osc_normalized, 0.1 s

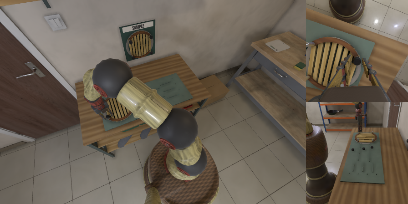R 534 317 76, 0 0 -100, -33 94 0, 36. Camera 39 168 938, 46 -21 -86, -41 -91 1

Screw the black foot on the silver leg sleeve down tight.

[0.000, 0.000, 0.000, 0.000, 0.000, 0.000, 0.68]
